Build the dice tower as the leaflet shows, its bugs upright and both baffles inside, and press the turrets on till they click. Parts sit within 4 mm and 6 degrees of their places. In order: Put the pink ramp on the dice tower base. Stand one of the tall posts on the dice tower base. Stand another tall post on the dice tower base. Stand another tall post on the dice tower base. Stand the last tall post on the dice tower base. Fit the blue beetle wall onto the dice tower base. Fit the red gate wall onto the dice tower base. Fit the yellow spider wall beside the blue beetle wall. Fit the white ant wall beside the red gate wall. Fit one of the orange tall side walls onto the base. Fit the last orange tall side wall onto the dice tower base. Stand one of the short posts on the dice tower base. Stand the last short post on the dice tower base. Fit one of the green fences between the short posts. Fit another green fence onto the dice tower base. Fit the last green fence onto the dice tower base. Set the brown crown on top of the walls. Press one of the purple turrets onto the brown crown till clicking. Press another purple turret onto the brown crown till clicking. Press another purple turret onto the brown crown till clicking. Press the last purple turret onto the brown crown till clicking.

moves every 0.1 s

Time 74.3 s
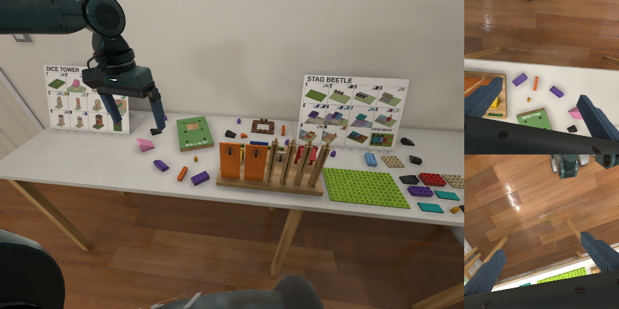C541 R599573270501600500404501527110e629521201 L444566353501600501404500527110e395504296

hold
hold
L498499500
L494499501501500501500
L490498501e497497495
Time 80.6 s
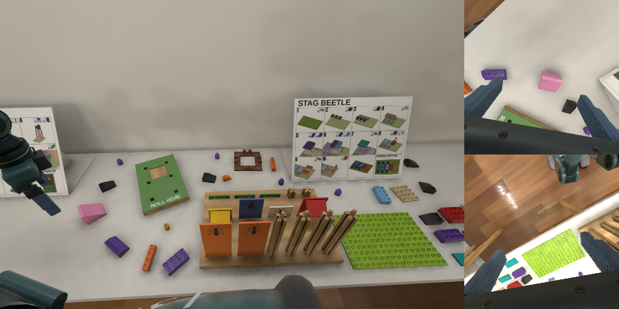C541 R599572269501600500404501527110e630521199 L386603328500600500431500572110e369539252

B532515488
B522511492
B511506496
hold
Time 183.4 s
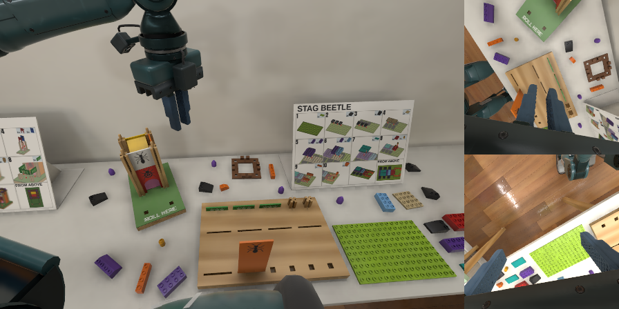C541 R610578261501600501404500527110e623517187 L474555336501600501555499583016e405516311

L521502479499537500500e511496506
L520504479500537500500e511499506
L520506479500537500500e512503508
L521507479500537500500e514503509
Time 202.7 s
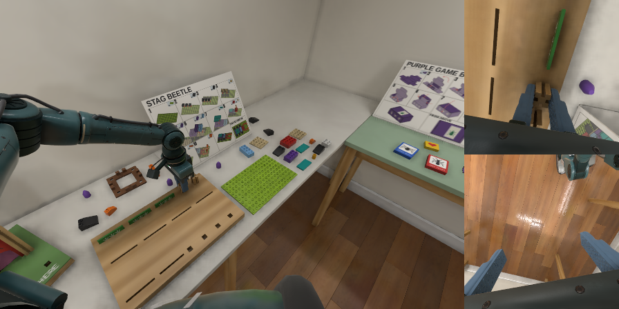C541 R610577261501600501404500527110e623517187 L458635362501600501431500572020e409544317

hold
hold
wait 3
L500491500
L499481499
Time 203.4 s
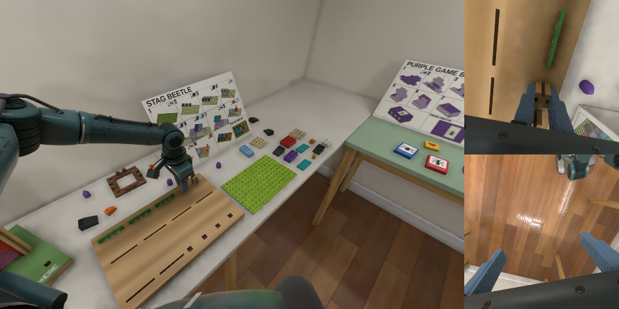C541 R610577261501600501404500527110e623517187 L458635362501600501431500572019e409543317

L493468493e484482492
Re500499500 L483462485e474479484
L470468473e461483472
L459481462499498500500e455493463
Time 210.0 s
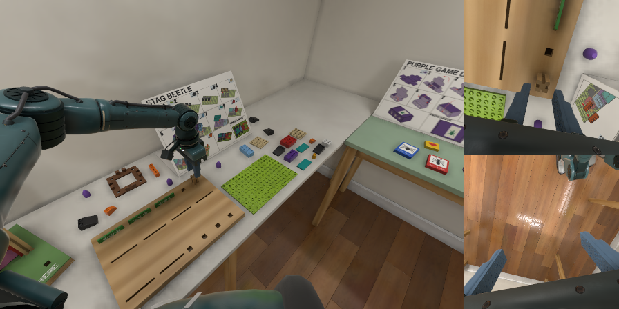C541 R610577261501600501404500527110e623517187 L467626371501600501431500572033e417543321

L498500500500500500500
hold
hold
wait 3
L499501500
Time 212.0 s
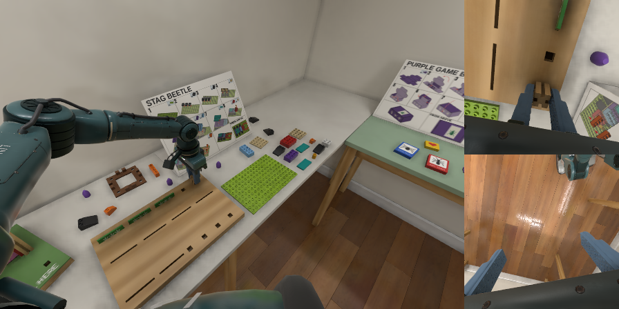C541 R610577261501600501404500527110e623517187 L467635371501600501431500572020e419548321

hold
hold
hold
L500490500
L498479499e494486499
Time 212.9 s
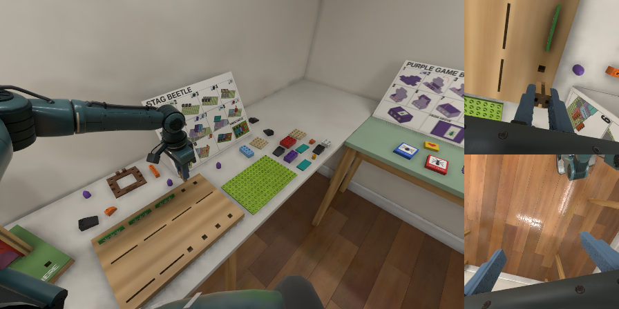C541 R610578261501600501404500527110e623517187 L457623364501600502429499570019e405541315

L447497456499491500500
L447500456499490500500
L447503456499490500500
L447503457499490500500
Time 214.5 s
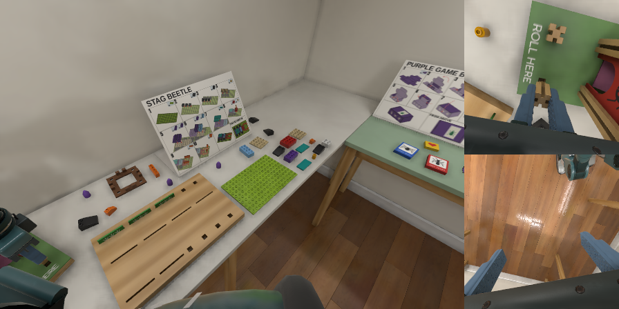C541 R610578261501600501404500527110e623517187 L380629302500600501408500540019e370543233

hold
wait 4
L501500500
hold
hold
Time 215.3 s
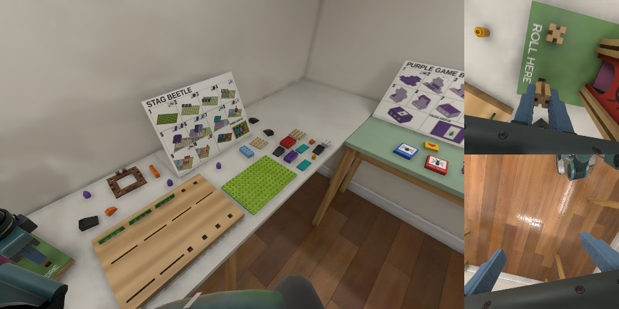C541 R610578261501600501404500527110e623517187 L380629302500600502408500540019e370544233

hold
L500504500
L500507500
L500510499
L500510499
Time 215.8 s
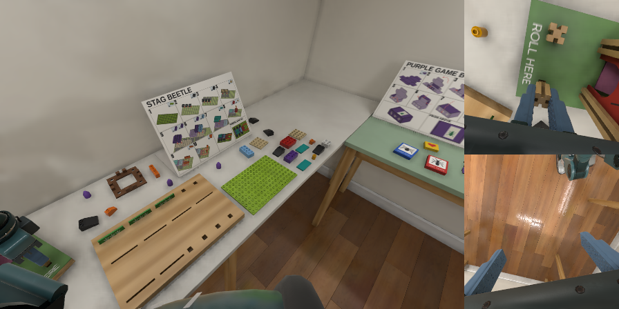C541 R610578261501600501404500527110e623517187 L380632302500600501408500540019e370544234

L500506500
hold
hold
L500505500
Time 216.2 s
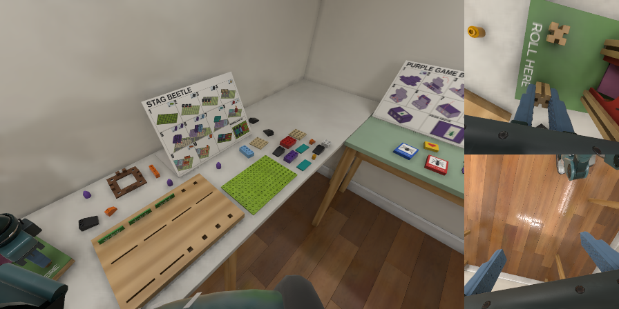C541 R610578261501600501404500527110e623517187 L380633302500600502408500540019e369544235

L500508500500500500514
L500507500
hold
hold
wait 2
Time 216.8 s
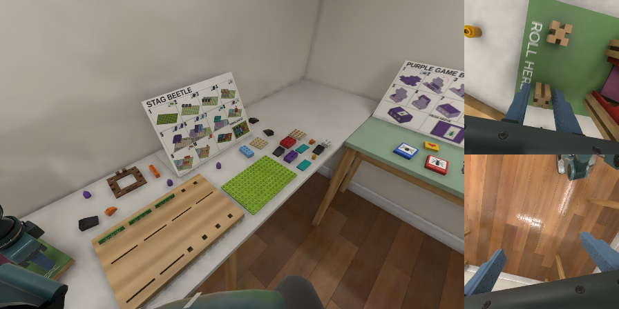C541 R610578261501600501404500527110e623517187 L380636302500600502408500540033e369544237

L500490500
L501477500500501500483
L505461503500504500500e502497486
L513452507500509500500e502500490
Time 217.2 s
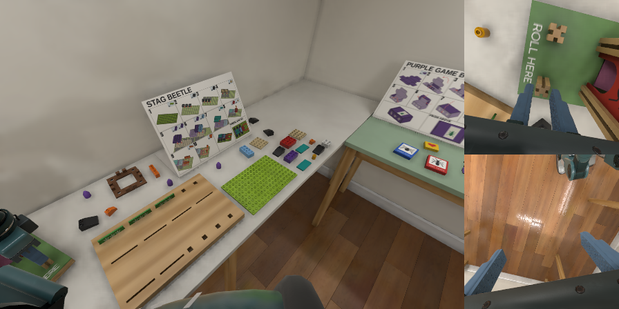C541 R610578261501600501404501527110e623517187 L381626303500600502409499542021e370543233

L528464517500514500500
L543483526500517500500
L553499532499519500500
L557506533499519500500
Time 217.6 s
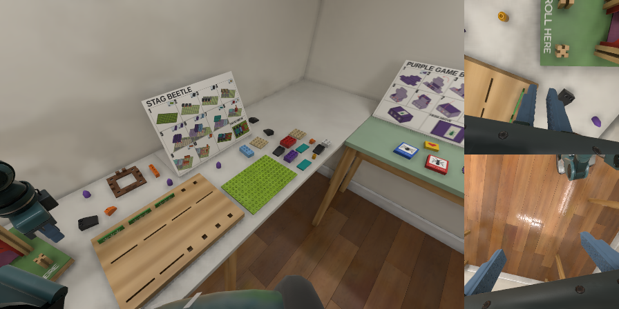C541 R610577261501600501404501527110e623517187 L397617312500600502421499561016e368542244

L550519529500514500500
L538531522500509500500
L522533512
L509527505
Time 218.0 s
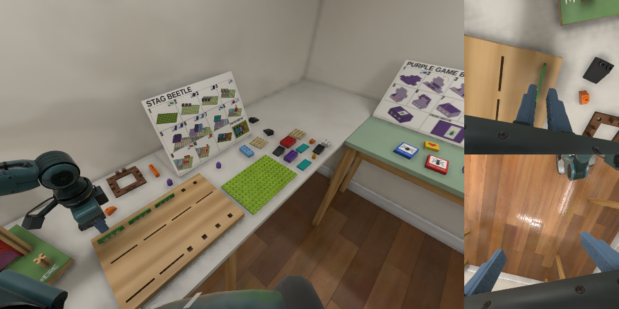C541 R610577261501600501404501527110e623517186 L413627321500600501431500573016e370541267

L501515501
L500505500
hold
hold
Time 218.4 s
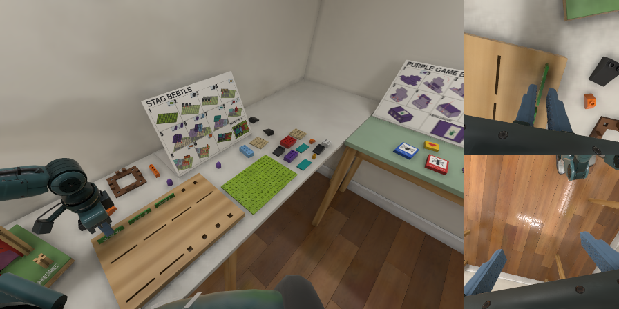C541 R610577261501600501404500527110e623517187 L414631322500600501431500572016e371542270

L499508500
L499515500
L500516500
L500511500
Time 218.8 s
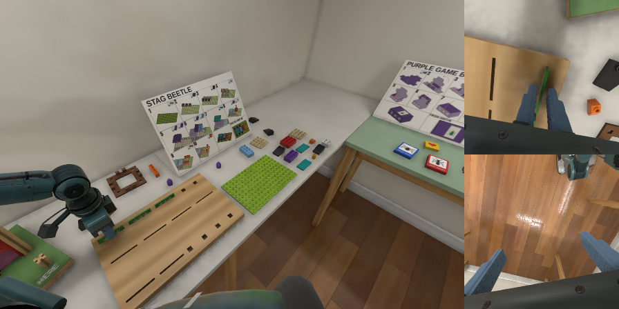C541 R610577261501600501404500527110e623517187 L414636322500600501431500572016e372542272

hold
L500501500
hold
L500500500500500500484
L500500500
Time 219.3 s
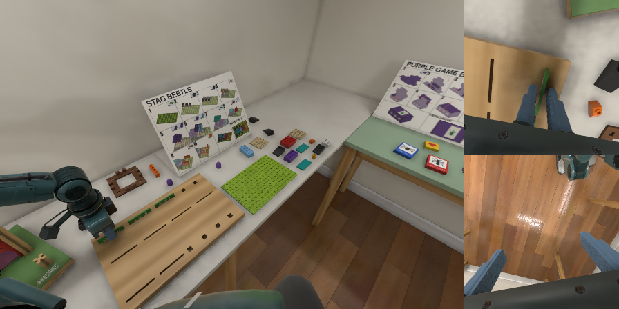C541 R610577261501600501404500527110e623517187 L414637322500600501431500572012e372542273

hold
hold
hold
hold
L500491500
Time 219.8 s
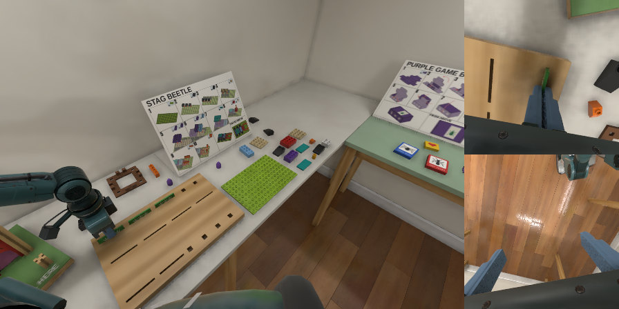C541 R610577261501600501404500527110e623517187 L414637322500600501431500572003e372542273

L499479499
L494462496500497500500
L487453490500494500500e492500459
L471462478500488500500e492505443
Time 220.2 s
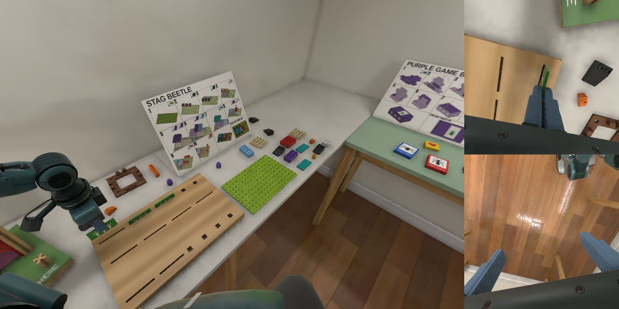C541 R610577261501600501404500527110e623517187 L411623320500600502428499569003e369541262

L457478467500483500500e496504435
L448491461500481500500e501500430
L447497459499481500500e507501435
L449500460499484500500
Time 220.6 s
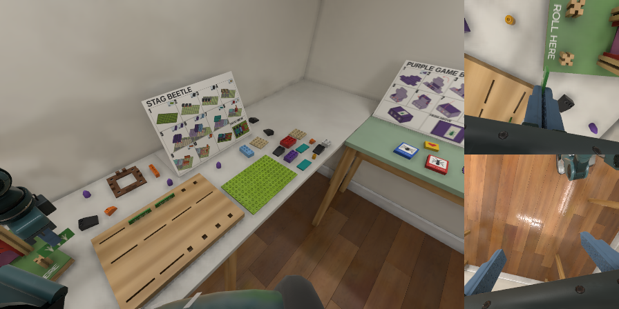C541 R610577261501600501404500527110e623517187 L392617305500600502413499549003e369543235

L452503463500489500500
L466509474500495500500
L481514485
L493511495
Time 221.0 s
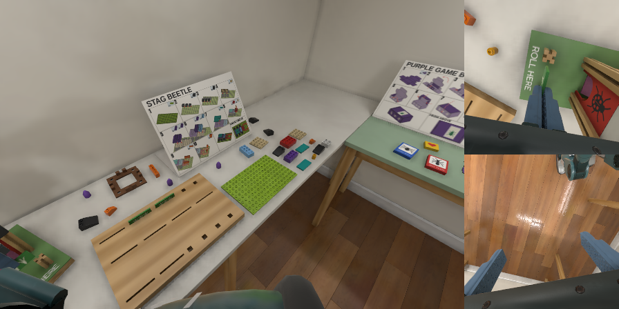C541 R610577261501600501404500527110e623517187 L377620294501600502408500540003e373541222

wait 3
L500500500
hold
hold
L500503500e500503501
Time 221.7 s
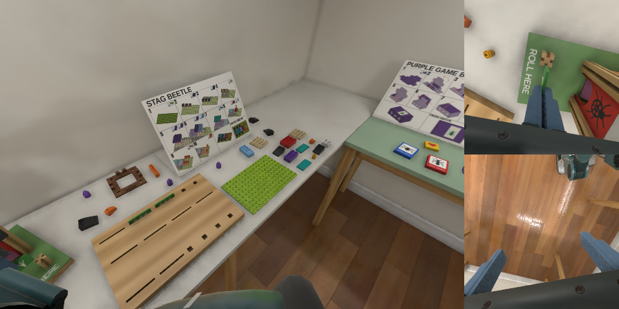C541 R610577261501600501404500527110e623517187 L376622293500600501409500540003e373541222

L500507500e500505500
L500510501
L500510500
L500506500
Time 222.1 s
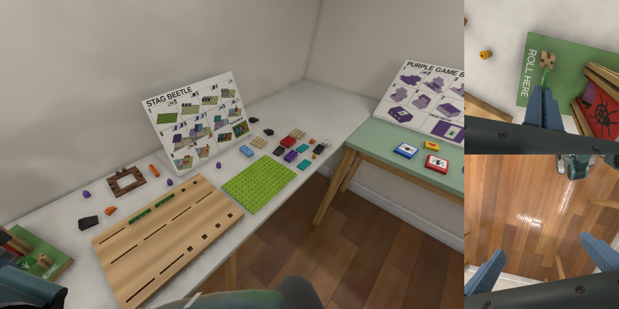C541 R610577261501600501404500527110e623517187 L376625293500600501409500540003e373543223

hold
hold
L501510500
L501520500
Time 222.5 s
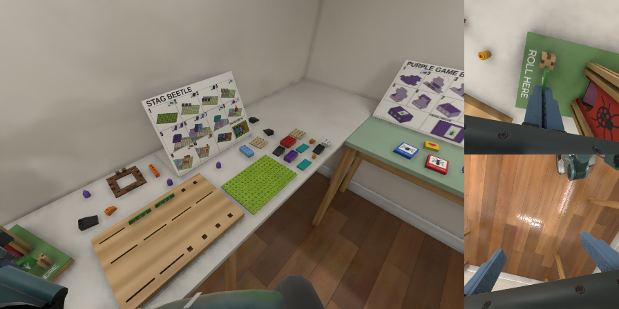C541 R610577261501600501404500527110e623517187 L376627293500600501408500540003e372543223

L500519500
L499512500500500500513
L500505500
hold
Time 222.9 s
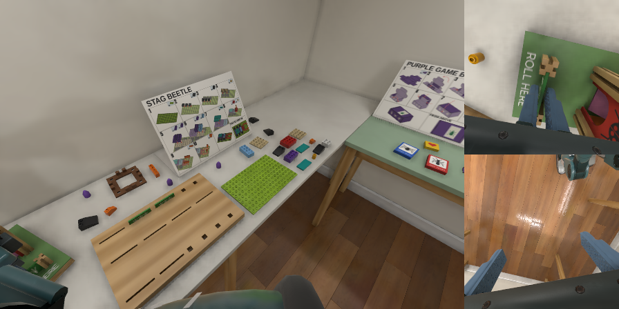C541 R610577261501600501404500527110e623517187 L376633293500600501408500540016e372543226

hold
L500500500
hold
hold
L500490500e502502495
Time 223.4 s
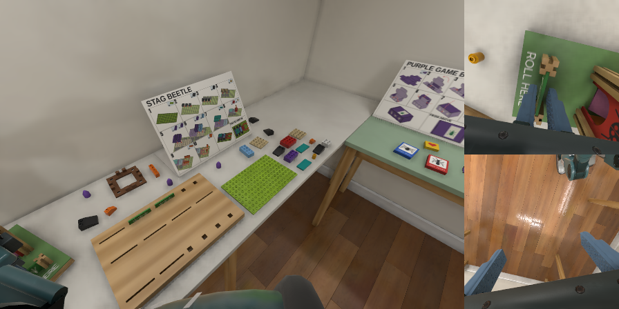C541 R610577261501600501404500527110e623517187 L376632293500600501409500540016e372543226

L502480501
L512471509501502500500
L524470520503505499500
L539481532506510497500e495504519
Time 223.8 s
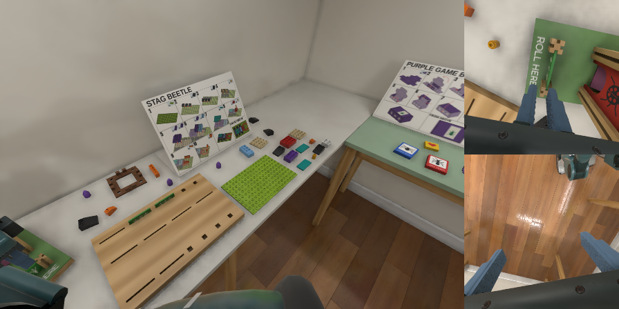C541 R610577261501600501404500527110e623517187 L383621299501600505411499545016e372543225

L548497540508513495500e492508531
L553506544509516494500e491506543
L554509544509517494500e493504550
L555507545508517493500e495501554
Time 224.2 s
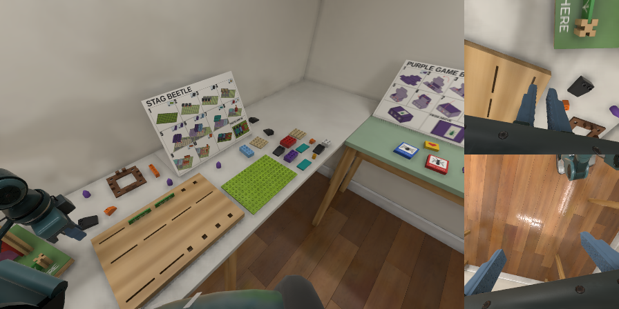C541 R610577261501600501404500527110e623517187 L405623317511598515423499564016e369545241

L554507544507514493500
L552509542505509495500
L547511539503504498500
L533514527
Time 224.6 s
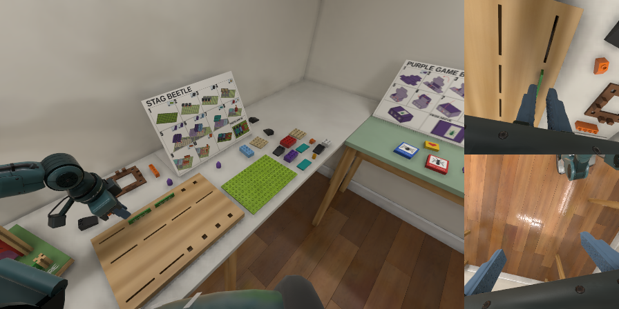C541 R610577261501600501404501527110e623517187 L426627333519596519431499572016e370542268

L519516515
L507511506
hold
hold
hold
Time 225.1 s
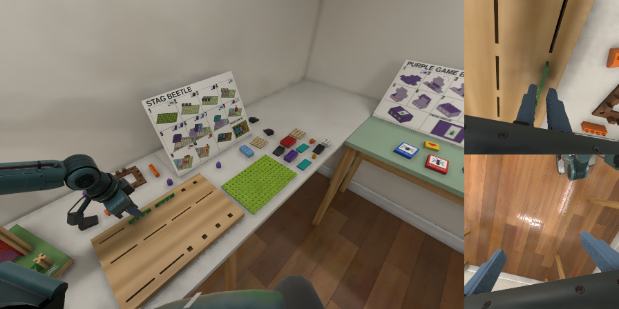C541 R610577261501600501404500527110e623517187 L429630336519596519431499572016e373542277

hold
L500508500
L500515500
L499516500
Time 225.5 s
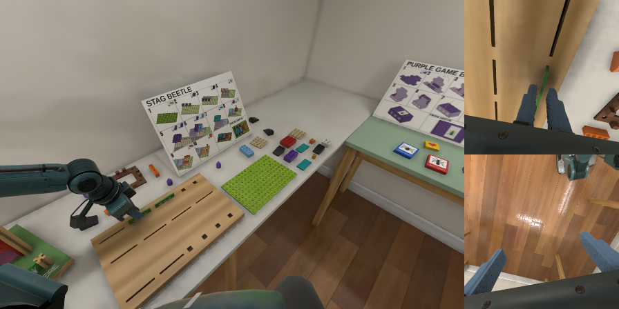C541 R610577261501600501404500527110e623517187 L429634336519596519431499572016e374542279

L499511500
hold
hold
L500500500
L500500500500501500484
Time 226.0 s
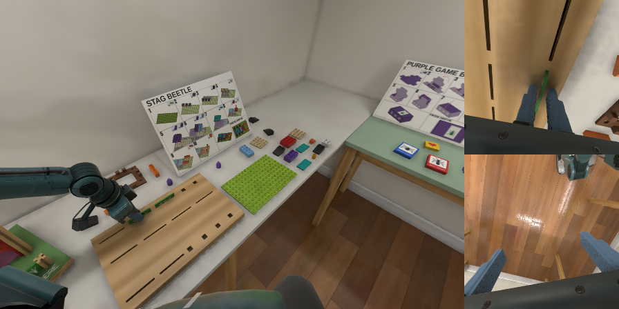C541 R610577261501600501404500527110e623517187 L429636336519596519431499572016e375542280

hold
hold
hold
hold
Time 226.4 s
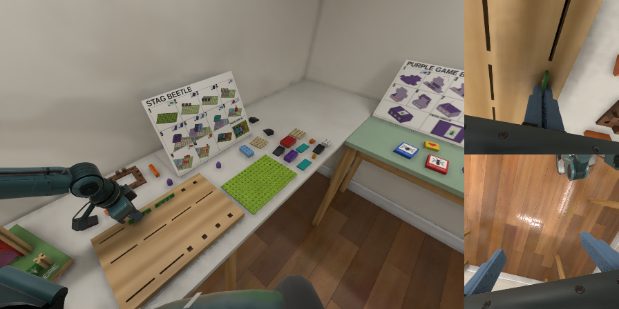C541 R610577261501600501404500527110e623517187 L429636336519596519431499573003e375542280

hold
L500491501
L500479501500498500500
L497461500500489500500
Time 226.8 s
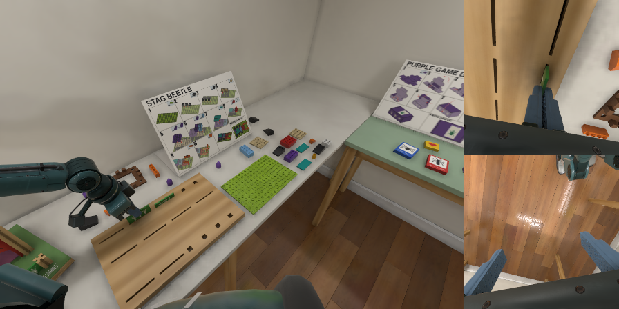C541 R610577261501600501404500527110e623517187 L429631336518596519429499571003e374542278

L493448498500479500500
L485448493500472500500
L477454489500467500500
L470463486500465499500
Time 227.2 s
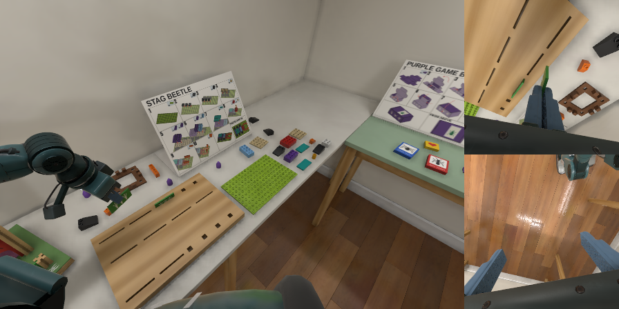C541 R610577261501600501404500527110e623517187 L421610333510596526407500536003e369543263

L467469485499465499500
L465474483499464500500
L465477483499464500500
L465478482500464500500
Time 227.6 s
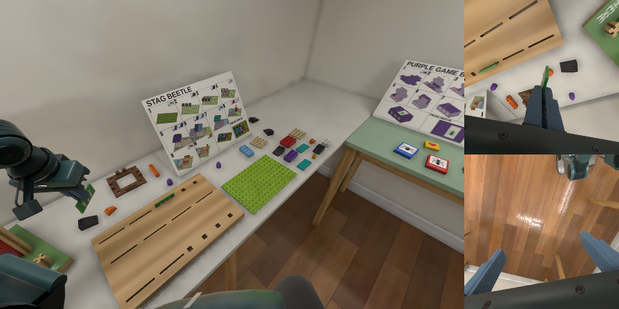C541 R610577261501600501404500527110e623517187 L407599326497596527401501486003e368545249

L466478482500465500500
L465477481499465501500
L465476481499465500500
L464475480500465500500e503506482
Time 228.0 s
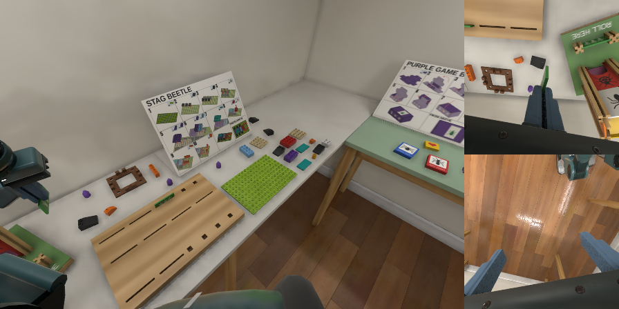C541 R610577261501600501404500527110e623517187 L392589317485596522420501440003e369546239

L462474479500465500500e503507483
L459474476499466500500e503498483
L458475475499469500500e503487479
L467486480499479501500e503482481
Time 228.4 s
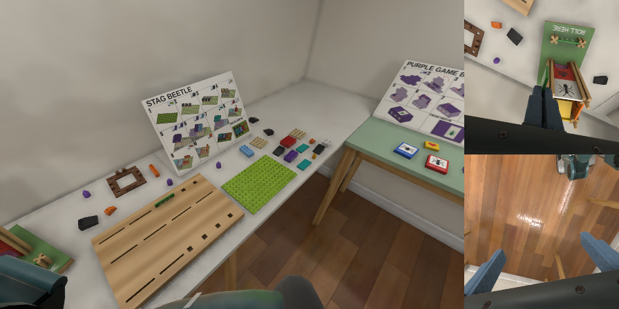C541 R610577261501600501404500527110e623517187 L376579307478597513456502410003e370545231

L478498488500490501500e503490485
L489503495e502497491
Re500498500 Le501500497
L500500500500500500500
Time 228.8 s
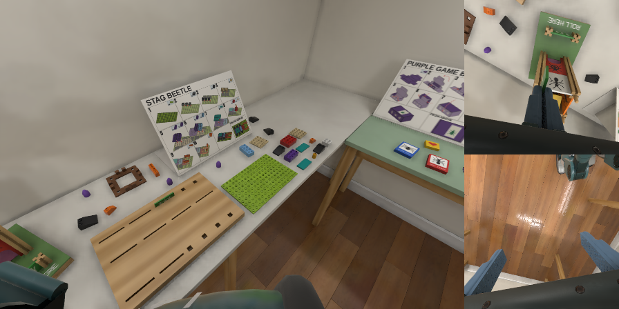C541 R610577261501600501404500527110e623517187 L372579305476596512460501408003e371543227

hold
hold
hold
L501506500
L501512500
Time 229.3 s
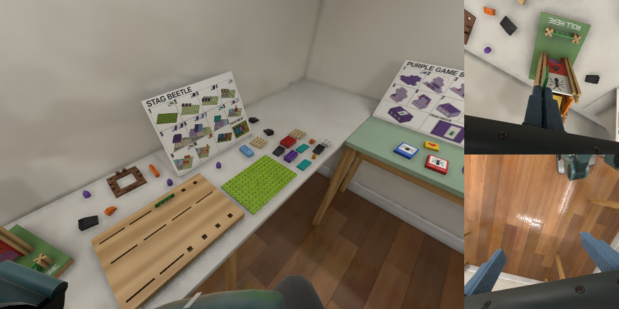C541 R610577261501600501404500527110e623517187 L372581305477596512460501408003e371543227

L500516500
L500516501
L500515500
L500512500
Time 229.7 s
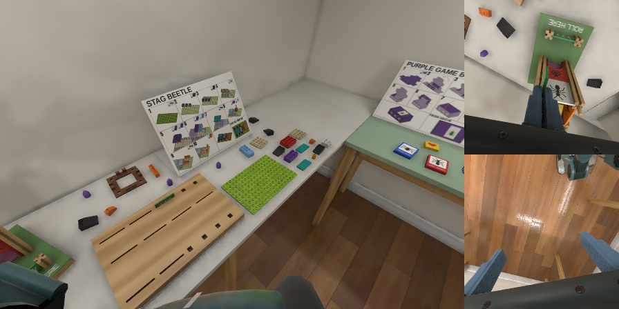C541 R610577261501600501404500527110e623517187 L372587306476596512460501408003e372542226

L500507500
hold
hold
hold
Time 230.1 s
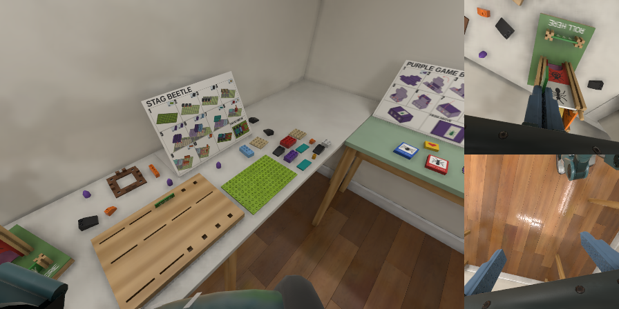C541 R610577261501600501404500527110e623517187 L372589306476596512460501408003e372542225

L500517500
L500534500e501504500
Re500500500 L500543500
L500542500e499501502
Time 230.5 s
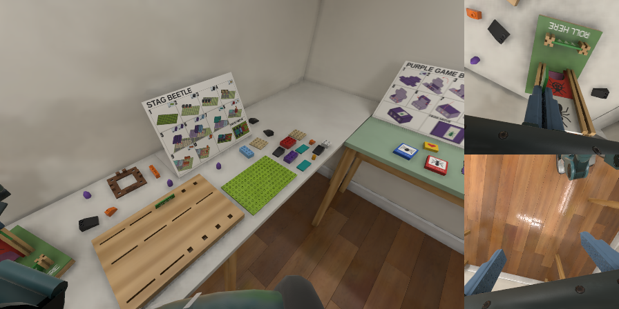C541 R610578261501600501404500527110e623516187 L372603306476597512460501408003e372544226

L500541499e499499505
Re500498500 L500540500e498499508
L501541501e497500510
L500541500e497504512
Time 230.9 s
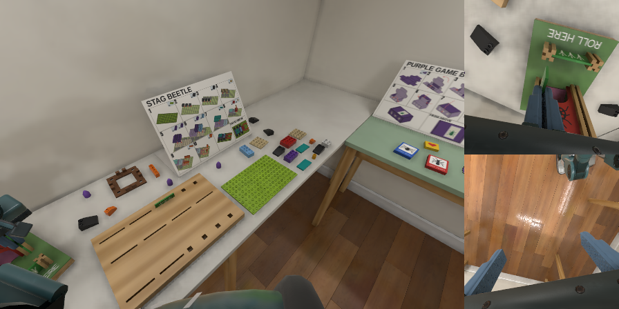C541 R610578261501600501404500527110e623517187 L372618306477597511460501408003e371544229

L500527500e498502510
L500515500e499502505
hold
hold
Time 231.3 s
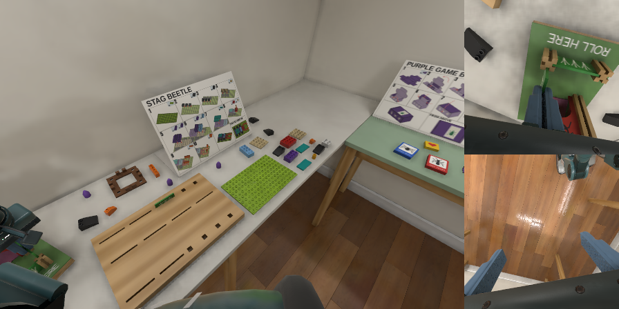C541 R610577261501600501404500527110e623517187 L372626306476596512460501408003e370544231

hold
L500510500
L500519500
L500519500
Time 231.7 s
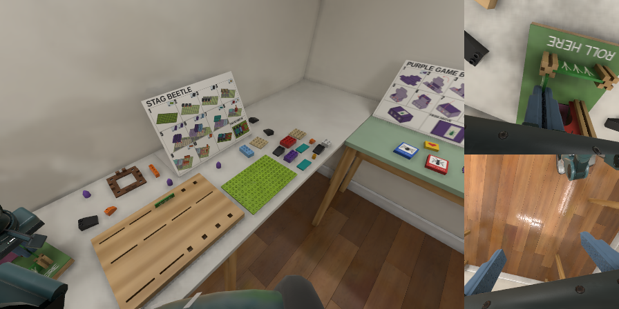C541 R610577261501600501404500527110e623517187 L372630306476597512460501408003e370545233

L500512500500500500513
hold
L500501500
hold
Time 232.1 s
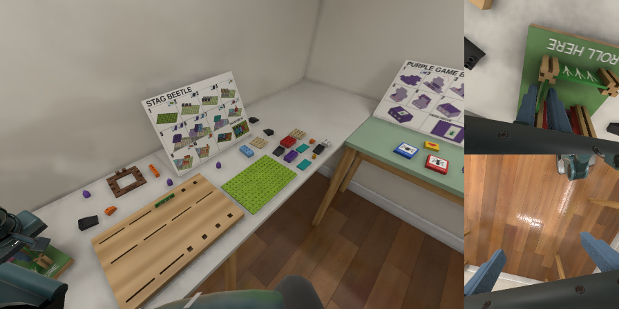C541 R610577261501600501404500527110e623517187 L372632306476596512460501408016e370545235

hold
hold
L500491500500501500500
L502480501500503500500
L513469508500512500500e502499493
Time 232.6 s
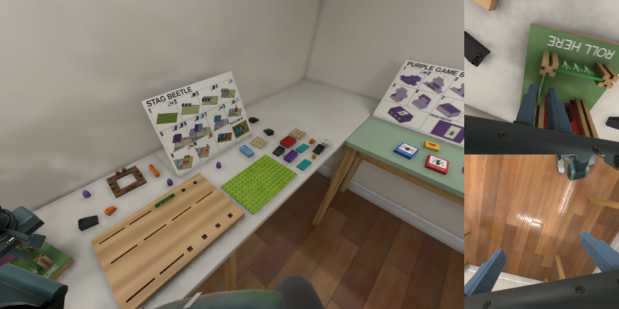C541 R610577261501600501404500527110e623517187 L372627306477596512457501410016e370544233

L525465516500523500500
L537472524500531500500
L543486528500533500500
L546495530500534500500e495498533
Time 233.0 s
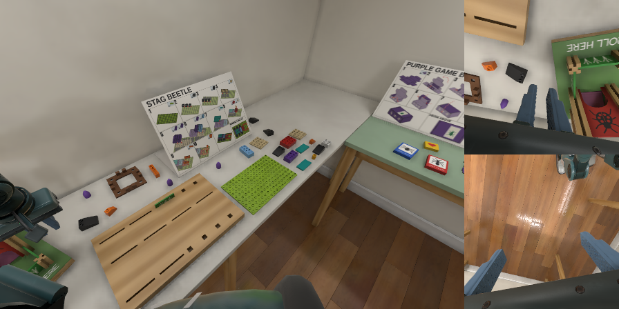C541 R610578261501600501404500527110e623517187 L388618317484596521423501436016e369543237

L545500528500535500500e497501535
L543502526500535500500
L542503525500535500500
L541503525500535500500
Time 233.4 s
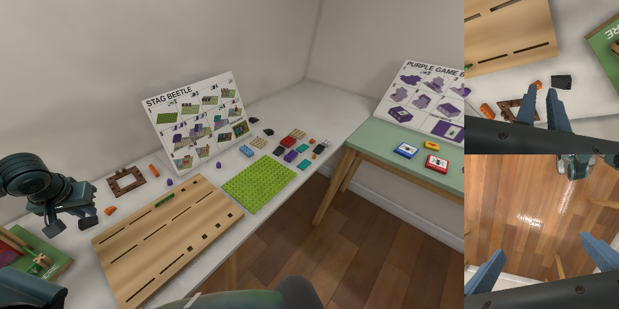C541 R610577261501600501404500527110e623517187 L406618327495596526402500482016e368542252

L541504525500534500500
L541505525500534500500
L542505525500535499500
L544506527500535499500
